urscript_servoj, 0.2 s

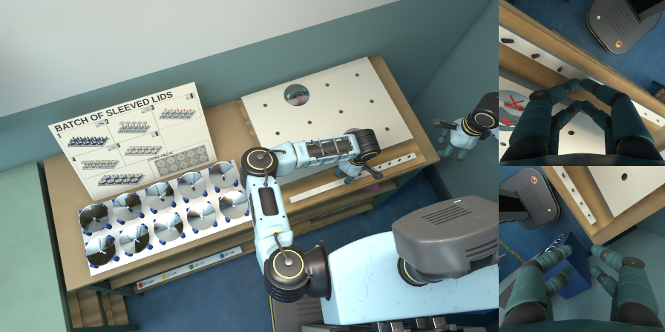R joints 43 69 -36 122 81 -105 65, 398 -301 1005, 0 0 -100, 94 -35 0, 25, tips 18 -21 131, 19 21 131, -19 21 132, -19 -21 131. L joints 73 12 -95 93 73 -83 38, 395 -33 872, 0 0 -100, -70 71 0, 0, tips 19 7 130, 19 -9 131, -19 -5 130, -19 6 130. Torso joints 731. Base. Camera 0 321 2057, 35 -4 -93, -10 -99 0
servoj([0.7520, 1.2015, -0.6358, 2.1277, 1.4178, -1.8355, 1.1363]) # right
rq_move(197) # right
set_thumb([0.018, -0.021, 0.131]) # right
set_index([0.019, 0.021, 0.131]) # right
set_middle([-0.019, 0.021, 0.132]) # right
set_ring([-0.019, -0.021, 0.131]) # right
servoj([1.2776, 0.2057, -1.6545, 1.6305, 1.2747, -1.4457, 0.6596]) # left
rq_move(255) # left
set_thumb([0.019, 0.007, 0.130]) # left
set_index([0.019, -0.009, 0.131]) # left
set_middle([-0.019, -0.005, 0.130]) # left
set_ring([-0.019, 0.006, 0.130]) # left
set_torso([0.731])
set_base([0.000, 0.000, 0.0000])

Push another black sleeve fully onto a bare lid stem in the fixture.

servoj([0.7528, 1.2004, -0.6361, 2.1287, 1.4174, -1.8367, 1.1380]) # right
set_thumb([0.019, -0.021, 0.131]) # right
servoj([1.3226, 0.2768, -1.6099, 1.7260, 1.3186, -1.4998, 0.6677]) # left
set_thumb([0.019, -0.005, 0.125]) # left
set_index([0.019, 0.009, 0.121]) # left
set_middle([-0.019, 0.011, 0.121]) # left
set_ring([-0.019, -0.010, 0.121]) # left
